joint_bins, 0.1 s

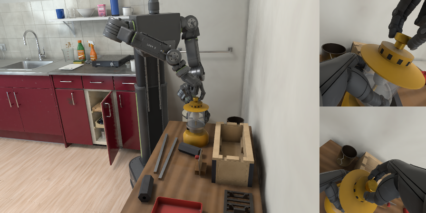R joints 99 20 -121 85 81 -31 32, 586 -8 224, -1 -2 -100, 74 68 -2, 28, tips 12 23 104, 21 62 106, 5 64 106, -8 34 48, -18 34 44. L joints 14 4 -40 85 137 46 -45, 585 1 120, 68 -57 -46, -65 -76 -1, 75, tips 13 4 104, 18 -85 106, 4 -82 106, -9 -79 102, -23 -79 90. Torso joints 816. Base. Camera 1563 -507 624, -88 30 -37, 34 94 -5

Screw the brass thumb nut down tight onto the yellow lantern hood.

110 129 158 111 151 101 60 83 128 128 128 128 128 128 128 128 128 128 128 128 128 128 128 128 128 128 129 129 129 127 188 128 128 128 128 128 128 128 128 128 128 128 128 128 128 128 126 128 128 128
